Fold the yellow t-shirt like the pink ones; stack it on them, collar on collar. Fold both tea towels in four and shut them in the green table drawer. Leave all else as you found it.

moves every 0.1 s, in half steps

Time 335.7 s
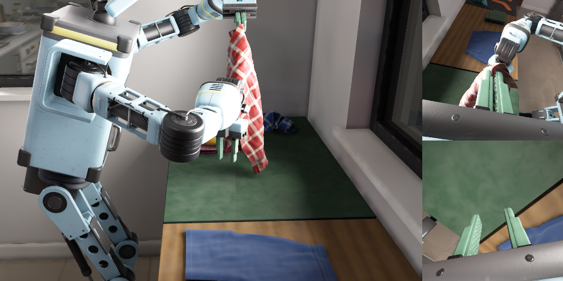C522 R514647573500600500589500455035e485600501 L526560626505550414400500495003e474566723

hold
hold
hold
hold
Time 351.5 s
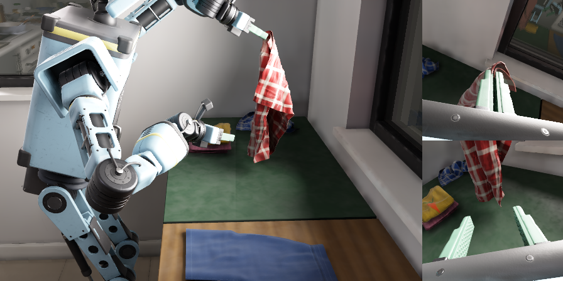C522 R512634589559537571577500436060e447621480 L546566632582550527531500405003e474531690

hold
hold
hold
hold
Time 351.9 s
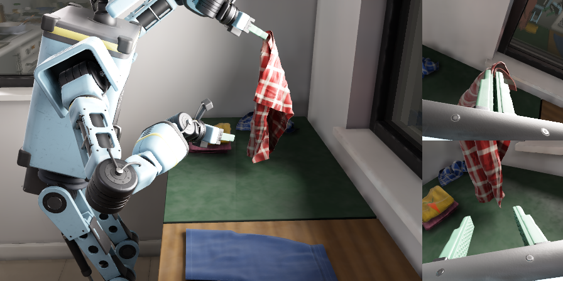C522 R512634589559537571577500436060e447621480 L546566632582550527531500405003e474531690

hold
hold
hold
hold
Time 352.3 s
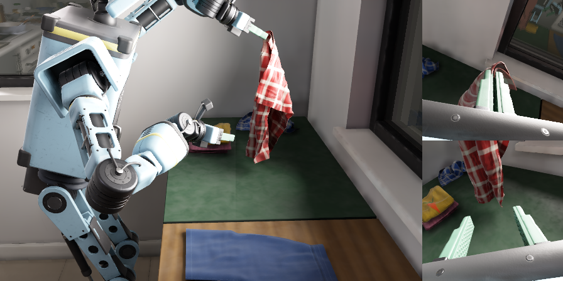C522 R512634589559537571577500436060e447621480 L546566632582550527531500405003e474531690

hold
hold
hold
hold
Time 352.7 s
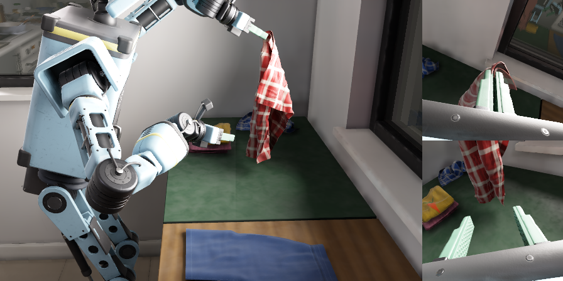C522 R512634589559537571577500436060e447621480 L546566632582550527531500405003e474531690

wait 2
R501498501500502500497
R509484511501508499497
R514470522501514499500
R520462528503518497500
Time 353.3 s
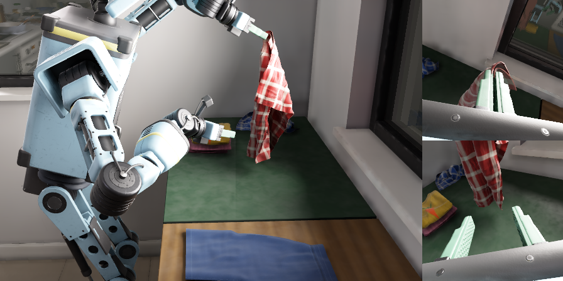C522 R513630591564537568573500432057e450626484 L546566632582550527531500405003e474531690

R522464529503518497500
R523466528503518497500
R523466528501520499496
R523468531500520497500
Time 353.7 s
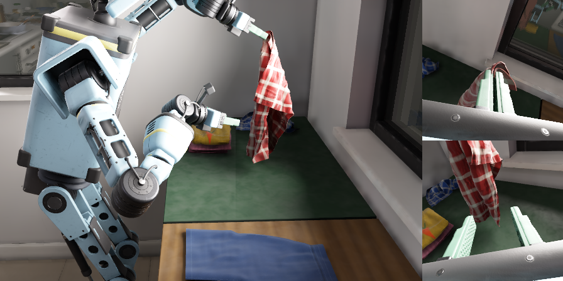C522 R518623597573534559563500422053e458635497 L546566632582550527531500405003e474531690

R523470531501520496500
R525472532503520497500
R526472534503520497495
R526474534501518499500
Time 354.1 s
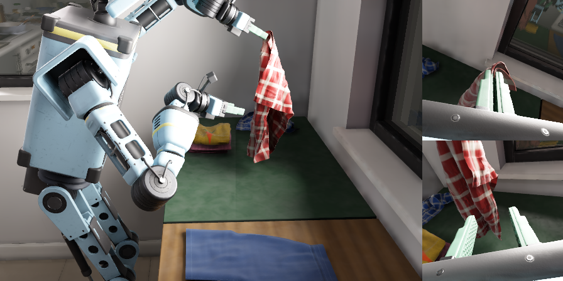C522 R523616605582532548551500414048e467640513 L546566632582550527531500405003e474531690

R526478534501518499497
R526480534501518499500
R526482536500518500497
R526484536500518500500
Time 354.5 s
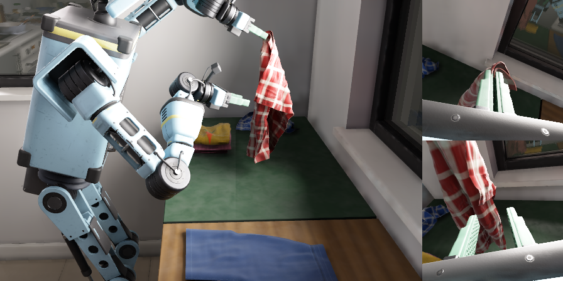C522 R529612612588531537539500408042e474641530 L546566632582550527531500405003e474531690

R525486535500518500500e525488563
R516492521
hold
hold
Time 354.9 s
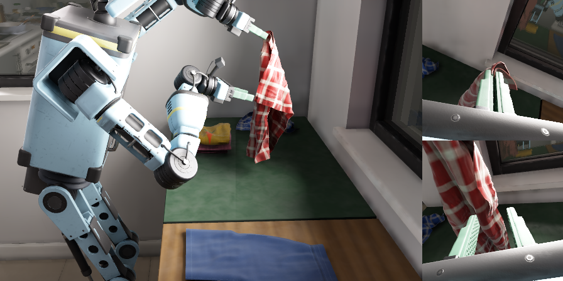C522 R533610617590531530531500405042e477639538 L546566632582550527531500405003e474531690

hold
hold
hold
hold
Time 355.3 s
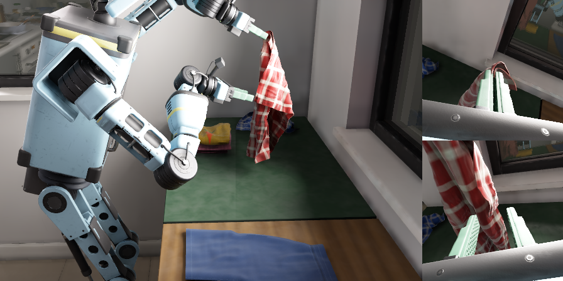C522 R532610617590531530531500405042e477639538 L546566632582550527531500405003e474531690

R500500500
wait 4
R511504505500502500497
R523508508
R527510512
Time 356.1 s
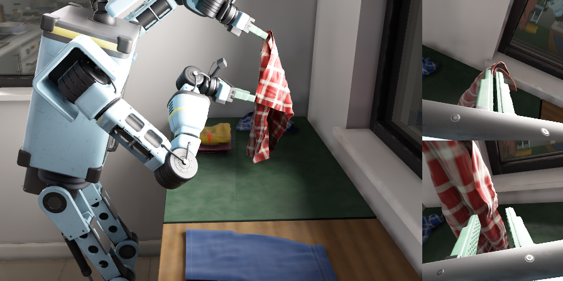C522 R535611618590531529531500405039e477639539 L546566632582550527531500405003e474531690

R527510510500500500497
R527508510
R527508510
R526508511
